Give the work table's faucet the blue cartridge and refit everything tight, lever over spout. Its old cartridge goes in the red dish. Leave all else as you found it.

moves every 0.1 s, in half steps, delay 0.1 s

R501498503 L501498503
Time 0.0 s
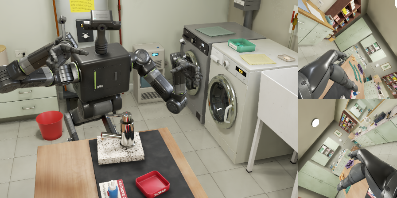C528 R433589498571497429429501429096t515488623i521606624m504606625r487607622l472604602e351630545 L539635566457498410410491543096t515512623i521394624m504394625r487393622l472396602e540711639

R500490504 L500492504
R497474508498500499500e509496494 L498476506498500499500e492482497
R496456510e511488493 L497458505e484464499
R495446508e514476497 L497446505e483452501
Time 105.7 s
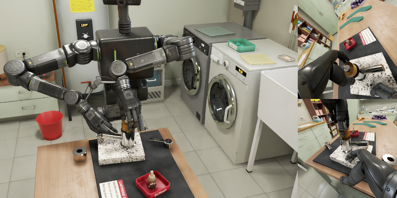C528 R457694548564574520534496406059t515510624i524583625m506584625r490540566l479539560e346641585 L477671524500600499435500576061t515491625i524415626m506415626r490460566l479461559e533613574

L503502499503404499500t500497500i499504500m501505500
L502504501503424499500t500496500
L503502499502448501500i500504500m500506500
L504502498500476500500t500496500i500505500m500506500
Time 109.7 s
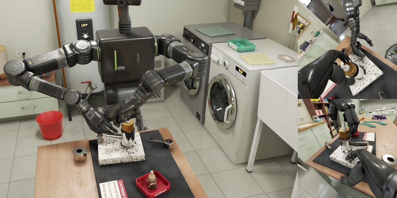C528 R457694548564574520534496406058t515510624i524583625m506583625r490540566l479539560e346641585 L477671524501600500600499509062t515492625i524415625m506415625r490460564l479460556e553628577

L501498498501416503500r500500502l500500502
L501498498499422502500
L501502498499422502500e490424512
L501500498501422503500l501500501
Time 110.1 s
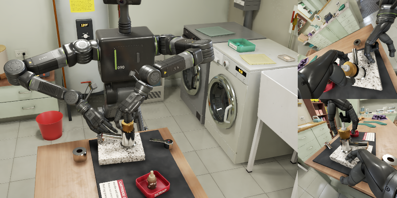C528 R457694548564574520534495406058t515510624i524583625m506584625r490540566l479539560e346641585 L477671524501600500572500570062t515492625i524415625m506415625r490460566l478460559e559610583

L502502497502424501500e476474497
Rm495508502 L502500497502420501500e475514484
L502502497502408501500
L503498495500398500500
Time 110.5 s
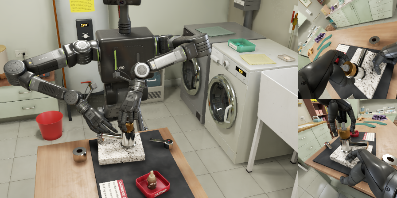C528 R457694548564574520534496406059t515510624i524583625m506584625r490540566l479539560e346641585 L477671524500600500529500596062t515492625i524415625m506415625r490460566l479461559e555607582

Rm495507502 L502500497500396500500
L502500497500396500500
L502500497501396498500e417540471
L501500498501396498500e416578468
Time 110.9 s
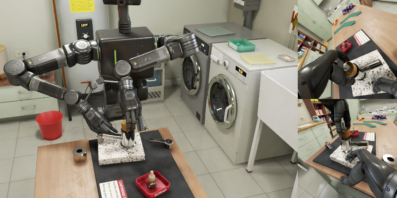C528 R457694548564574520534496406059t515510624i524583625m506584625r490540566l479539560e346641585 L477671524499600499456500590062t515492625i524415625m506415625r490460566l479461559e540605577

L503504499503396499500
L503504499503406499500t500495500i500505500m500505500
L503502499503426499500
Rm494507503 L503502499502452501500i500505500m500505500
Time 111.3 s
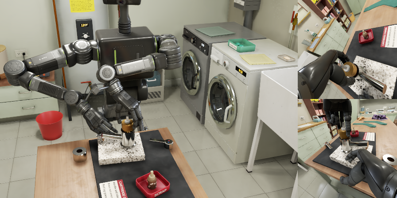C528 R457694548564574520534496406059t515510624i524583625m507584625r490540566l479539560e346641585 L477671524500600500409500541057t515489625i524418625m506417625r490460566l479461559e524617573

L503502499500476500500t500496500i500505500m500505500
L503502499500494500500t500496500i500505500m500505500
Lt499496500i500505500m500505500
L502502497t499496500i500501500m500505500
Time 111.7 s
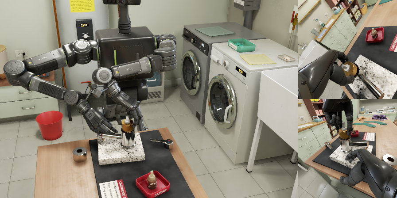C528 R457694548564574520534496406058t515510624i524583625m506584625r490540566l479539560e346641585 L477671524500600500403500526047t516485625i524424626m506423625r490460566l479461559e518619573

Li499502500m500501500
Rm494507503 Lt501488498i499506499m500505499r500500498l500500498
L501502498500510500500t502479496i499511498m500509497r500500497
L503502499500530500500t502478495i499512498m500511497r500500497l500500497
L504500498502554501500t501477495i499514498m500513497r500500497
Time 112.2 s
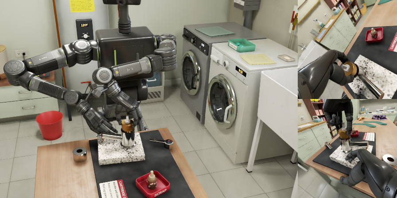C528 R457694548564574520534496406058t515510624i524583625m506584625r490540566l479539560e346641585 L477671524500600500405500531043t516482624i524424625m506424625r490460564l479460557e520619573

L502500497502580501500r500500497l501499498
L502500497500596500500i499514497r500500497l501499498
L501500498499602502500r500500497l500499498e595506510
L501500498502604501500
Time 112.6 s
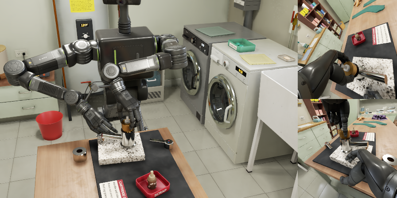C528 R457694548564574520534496406058t515510624i524583625m506584625r490540566l479539560e346641585 L477671524500600500431500572042t516482624i524425626m506425625r490460561l479460555e532617573

L501500498502602501500r500499497l500500498
L501500498500602500500e582510523
Rm494507502 L503500499499602502500l500499498
L503500499501600503500r500499499
